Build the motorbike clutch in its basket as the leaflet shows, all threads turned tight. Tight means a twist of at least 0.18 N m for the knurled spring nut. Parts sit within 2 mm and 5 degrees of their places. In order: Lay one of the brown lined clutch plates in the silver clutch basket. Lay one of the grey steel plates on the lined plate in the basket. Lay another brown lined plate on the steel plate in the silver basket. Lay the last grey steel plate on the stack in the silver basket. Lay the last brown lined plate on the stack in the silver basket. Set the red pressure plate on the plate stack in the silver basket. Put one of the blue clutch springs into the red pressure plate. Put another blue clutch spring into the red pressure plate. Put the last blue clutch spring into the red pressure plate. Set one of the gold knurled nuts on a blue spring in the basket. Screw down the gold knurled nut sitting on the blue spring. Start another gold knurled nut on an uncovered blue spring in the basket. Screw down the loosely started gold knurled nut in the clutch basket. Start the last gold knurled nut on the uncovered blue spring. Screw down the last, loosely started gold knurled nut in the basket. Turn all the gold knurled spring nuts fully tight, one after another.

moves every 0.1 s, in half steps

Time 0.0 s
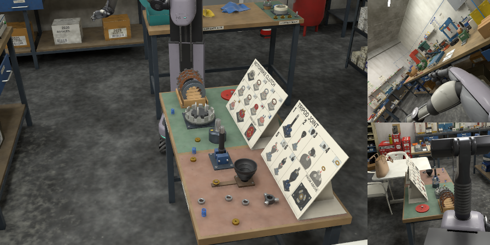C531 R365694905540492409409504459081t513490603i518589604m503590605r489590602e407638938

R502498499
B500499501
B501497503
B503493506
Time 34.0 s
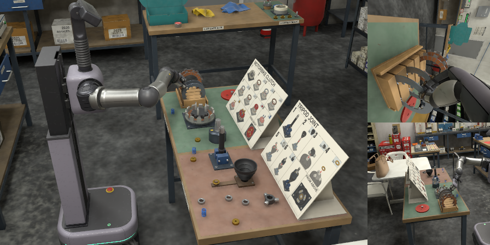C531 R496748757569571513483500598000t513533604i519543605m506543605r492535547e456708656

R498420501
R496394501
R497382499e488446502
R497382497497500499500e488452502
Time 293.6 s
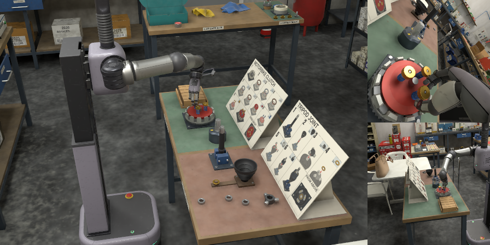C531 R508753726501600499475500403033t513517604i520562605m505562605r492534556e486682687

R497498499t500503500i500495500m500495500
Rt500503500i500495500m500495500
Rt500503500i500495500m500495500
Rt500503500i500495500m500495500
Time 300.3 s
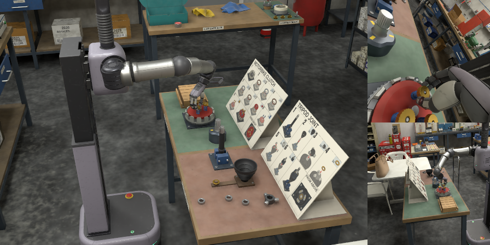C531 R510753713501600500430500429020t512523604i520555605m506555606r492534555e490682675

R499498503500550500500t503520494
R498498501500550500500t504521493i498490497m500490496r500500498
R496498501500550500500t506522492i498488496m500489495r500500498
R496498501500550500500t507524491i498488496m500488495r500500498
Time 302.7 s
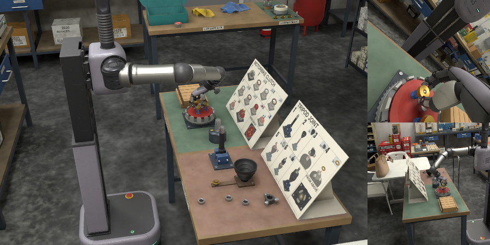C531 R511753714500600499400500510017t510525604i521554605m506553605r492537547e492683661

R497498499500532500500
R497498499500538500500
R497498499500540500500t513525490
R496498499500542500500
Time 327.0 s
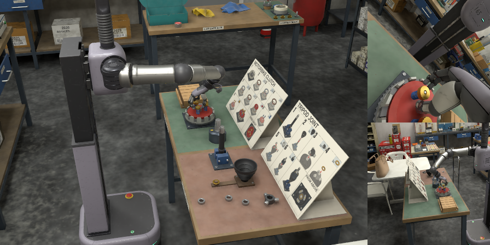C531 R511753713500600499400500495033t509517604i521562605m505561605r492535549e492685663

Rt503497500r500499505
Rr500499504
Rr500499504
hold
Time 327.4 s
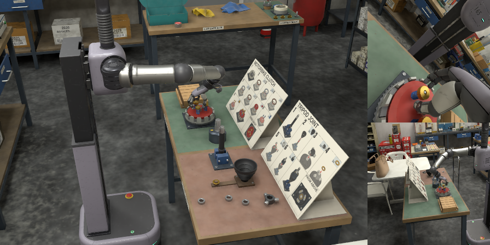C531 R511753713500600500400500495039t512514604i521564605m505565605r492534555e492685663

R496490508500482500500
R494472519500450500500
R491464543500420500500
R485472570499402498500
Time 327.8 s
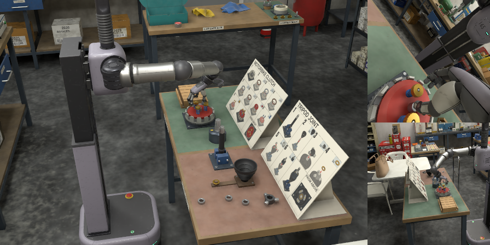C531 R510749717500600500406500467039t512514604i521564605m505565605r492534555e491683669

R485496576499396498500
R486522559500394500500
R492532534500412500500
R496524514500442500500
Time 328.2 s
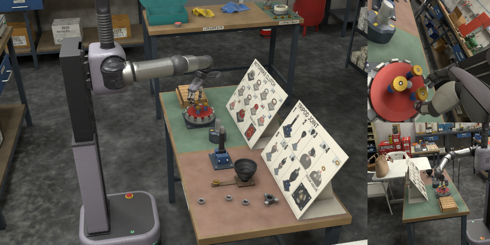C531 R508752726500600500433500426039t512514604i520564605m505565605r492534555e487685685

hold
hold
hold
hold
Rt500504500i499497500m500496500
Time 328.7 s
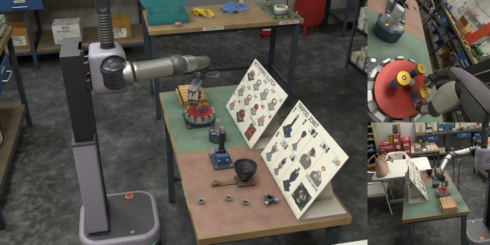C531 R508753726500600500443500418039t512514604i520564605m505565605r492534555e486685687

Ri499496500
Rt500504500i500496500m500496500
Rt500504500i500496500m500496500
Ri500496500m500496500
Rt500503500i500496500m500496500
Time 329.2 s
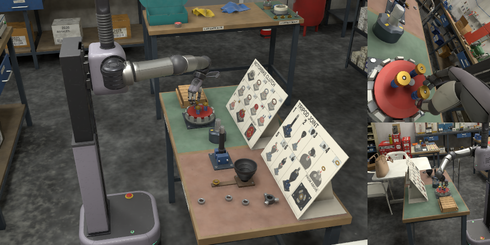C531 R508753726500600500442500418028t512519604i520559605m505559605r492534555e486685687

Rt500503500i500496500m500496500
Ri500496500m500496500
Rt500503500i500496500m500496500
Rt500503500i500501500m500501500
Rt500499500i499500500m501500500
Rt501508498i499495499m500495498r500500499
Rt502518495i499489497m500489496r500500498
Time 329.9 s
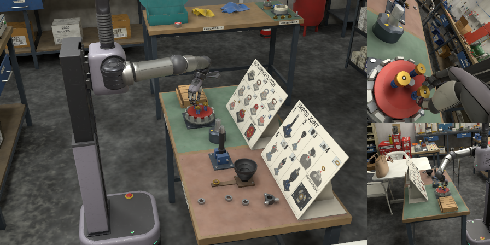C531 R508753726500600500442500418020t513523604i520555605m505555605r492534555e486685687

Rt503525491i499486496m499486495
R498498501500502500500r500500497
R498498501500516500500t502525491i498487496m499487495
R498498501500530500500r500500498
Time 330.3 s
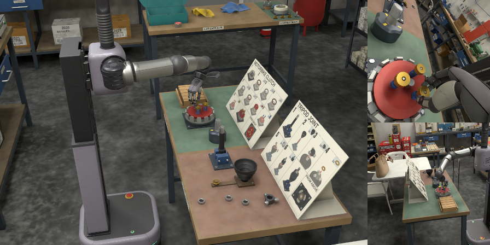C531 R508753726500600500441500419017t513524604i521553605m504554605r492534552e486685687

R498498501500542500500r500500498
R498500501500548500500t503524490m501486494r500500498
R498500501500550500500
R496498501500550500500t505522492i497489496m500488495r500500498
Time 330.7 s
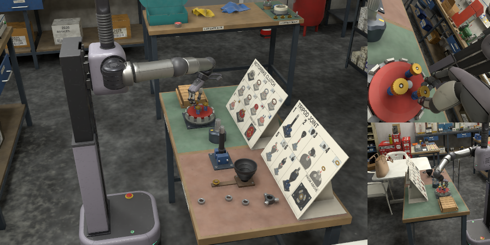C531 R508753726500600500421500439016t509525604i521552605m506554605r492534550e487687685

R496498501500550500500t507524491i497488496m499486494
R497498503500550500500r500501498
R497498503500550500500t510524491
R495498504500548500500t512524491i496489496
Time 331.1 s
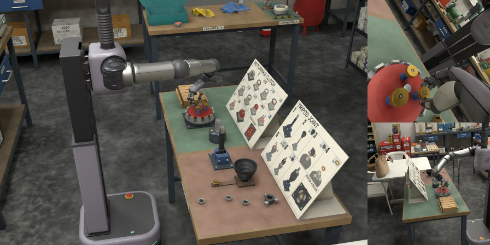C531 R509753726500600499407500463015t506525603i522551605m506555606r492535548e488688682

R496498506500534500500
R497498505500520500500t514525490m499485493r499501499
hold
Rt515525490i497487495m499487494
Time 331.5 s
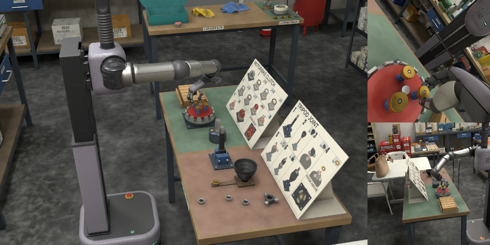C531 R508753726500600499403499474016t507525603i520553605m506553605r491536547e489688680

hold
hold
R498498501500512500500
R498498501500524500500t516525489r500501500
R498498501500534500500
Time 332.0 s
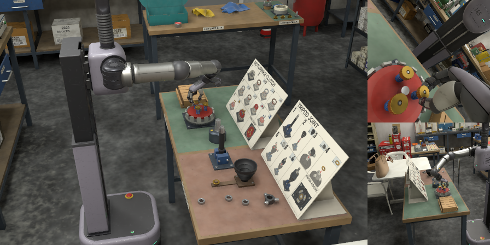C531 R508753726500600499402499478016t507525603i519553605m505553605r491536547e489688679

R500498500500536500500
R500498500500528500500
Rt517525489i498486494
hold
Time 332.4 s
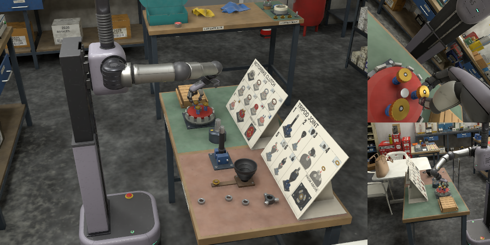C531 R508753727499600499400499494016t508525603i520553605m506553605r491537547e490688675

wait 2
Rt512520493i498489496m499490496
Rt505507499i499496499m500497499
Rt500499500i500501500m500501500
Rt501498500i500502500m500502500
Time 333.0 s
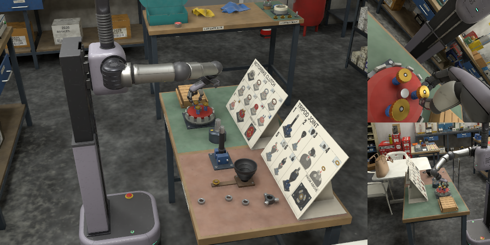C531 R508753726499600499400499495019t506524603i521554605m506555606r491537547e490688675

Rt502497500i500503500m500503500
Rt502496500i500504500m500503500
Rt504488501i500513500m500512500r500499504
Rt504481501i499519500m500519500r501497505
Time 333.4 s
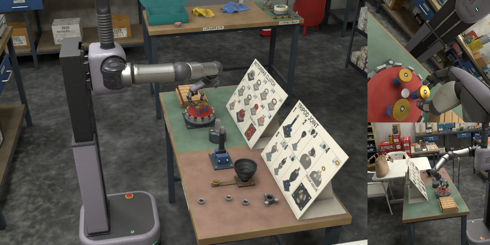C531 R508753726499600499400499495034t509516604i521563606m506563606r491536549e490688675

Rr501498505
Rt502490500r500499505
Rr500500504
Rt501499500
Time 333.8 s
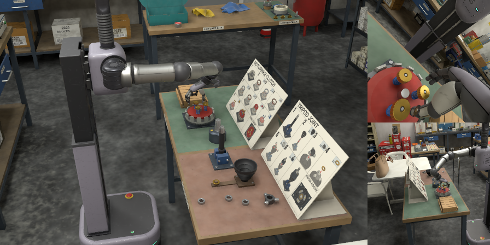C531 R508753726499600499400499495060t512503604i520575605m506576606r492534555e490688675

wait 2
R498496501
R496480501
R494458500
R482438497
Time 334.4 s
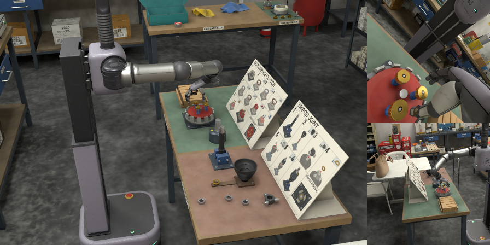C531 R508752726499600499400499495061t512503605i520575605m506576606r492534555e490686674

R468426494
R449416492
R431408489
R420404486
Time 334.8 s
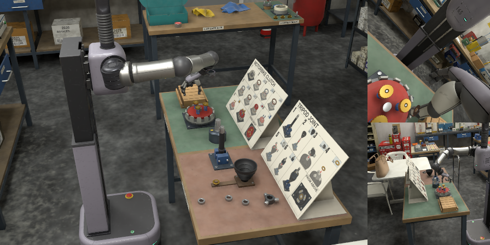C531 R503740725500600499400500495061t512503605i520575605m506576606r492534555e491678667

R420408486500500500500
R439434488
R465462495
hold
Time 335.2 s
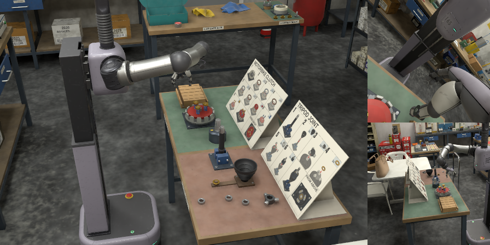C531 R491726723500600500400500495061t512503605i520575605m506576606r492534555e490670660

hold
hold
hold
hold
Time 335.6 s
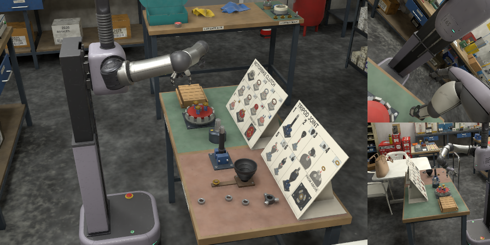C531 R491726723500600500400500495061t512503605i520575605m506576606r492534555e490669660

hold
hold
hold
hold
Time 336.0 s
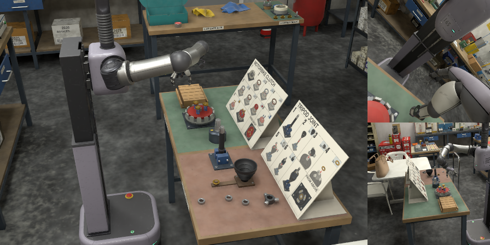C531 R491726723500600500400500495061t512503605i520575605m506576606r492534555e490670660

hold
hold
hold
hold
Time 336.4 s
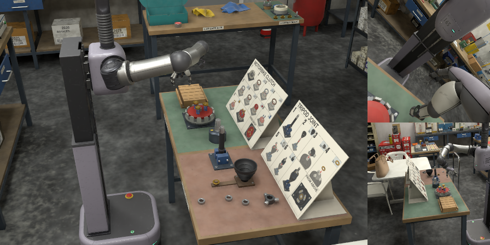C531 R491726723500600500400500495061t512503605i520575605m506576606r492534555e490670660

done
